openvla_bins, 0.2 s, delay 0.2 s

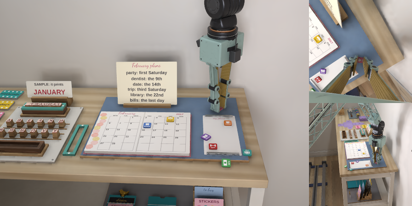R 217 0 1118, 5 85 52, 73 -39 56, 23. Base. Camera 622, -5 -85 -52

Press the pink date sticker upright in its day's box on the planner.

112 121 116 129 153 143 25 128 128 128
